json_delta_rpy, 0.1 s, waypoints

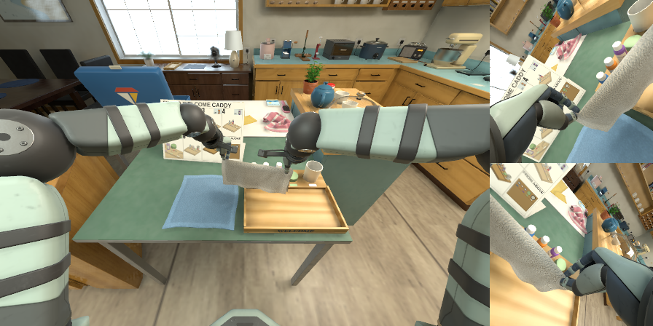R 527 -139 994, -1 -1 -100, 96 -27 -1, 0, tips 12 31 104, 14 45 104, 6 38 53, -8 36 47. L 592 70 985, -1 1 -100, -96 28 2, 0, tips 6 -41 101, 16 -46 104, 5 -38 52, -9 -36 46. Base. Head 0 42. Camera 138 0 1374, 74 0 -67, 0 -100 0

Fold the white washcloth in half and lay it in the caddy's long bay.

{"right": {"position": {"x": 10.0, "y": -40.0, "z": 0.0}, "rotation": {"roll": -0.3, "pitch": 0.1, "yaw": 0.8}, "thumb": {"thumb_x": 3.6, "thumb_y": 20.9, "thumb_z": -8.9}, "index": {"index_x": 3.6, "index_y": -16.8, "index_z": -8.5}, "middle": {"middle_x": -0.1, "middle_y": -1.0, "middle_z": 1.4}, "ring": {"ring_x": 0.0, "ring_y": 0.0, "ring_z": -0.1}}, "left": {"position": {"x": 0.0, "y": -30.0, "z": 0.0}, "thumb": {"thumb_x": 8.7, "thumb_y": -13.6, "thumb_z": -6.0}, "index": {"index_x": 1.3, "index_y": 17.4, "index_z": -8.8}, "middle": {"middle_x": 0.0, "middle_y": 0.5, "middle_z": 0.6}, "ring": {"ring_x": 0.5, "ring_y": 0.4, "ring_z": 0.3}}, "base": {"forward": -0.3, "left": -0.1, "turn_left": 0.0}, "head": {"pan": 0.1, "tilt": 0.0}}
